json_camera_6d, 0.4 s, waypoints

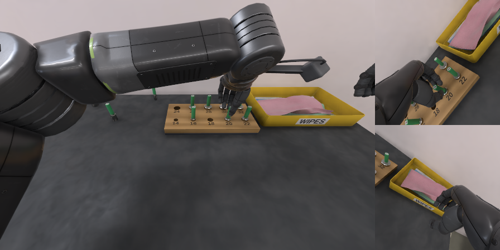R 416 -64 279, 0 73 69, 5 -68 73, 31, tips 15 24 124, 21 70 125, 4 70 125, -13 71 122, -28 72 109. L 140 -47 387, 0 69 73, -34 68 -65, 12, tips 14 -33 123, 21 -58 125, 3 -64 125, -13 -56 121, -28 -58 109. Base. Head 0 22. Camera 304, 0 -73 -68
{"right": {"position": [0.416, -0.064, 0.279], "rotation": [-0.999, -0.032, 0.038, 0.050, -0.685, 0.727], "gripper": 0.031, "thumb": [0.015, 0.024, 0.124], "index": [0.021, 0.070, 0.125], "middle": [0.004, 0.070, 0.125], "ring": [-0.013, 0.071, 0.122], "little": [-0.028, 0.072, 0.109]}, "left": {"position": [0.140, -0.047, 0.387], "rotation": [0.939, 0.251, -0.234, -0.343, 0.681, -0.647], "gripper": 0.012, "thumb": [0.014, -0.033, 0.123], "index": [0.021, -0.058, 0.125], "middle": [0.003, -0.064, 0.125], "ring": [-0.013, -0.056, 0.121], "little": [-0.028, -0.058, 0.109]}, "base": [0.000, 0.000, 0.000], "head": [0.001, 0.380]}

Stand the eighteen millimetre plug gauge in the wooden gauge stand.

{"right": {"position": [0.416, -0.064, 0.279], "rotation": [-0.999, -0.032, 0.038, 0.050, -0.685, 0.727], "gripper": 0.031, "thumb": [0.015, 0.023, 0.124], "index": [0.021, 0.070, 0.125], "middle": [0.004, 0.070, 0.125], "ring": [-0.013, 0.071, 0.122], "little": [-0.028, 0.072, 0.109]}, "left": {"position": [0.140, -0.048, 0.386], "rotation": [0.939, 0.251, -0.234, -0.343, 0.681, -0.647], "gripper": 0.024, "thumb": [0.015, -0.028, 0.124], "index": [0.021, -0.066, 0.126], "middle": [0.004, -0.067, 0.125], "ring": [-0.013, -0.067, 0.121], "little": [-0.028, -0.068, 0.109]}, "base": [0.000, 0.000, 0.000], "head": [0.000, 0.382]}
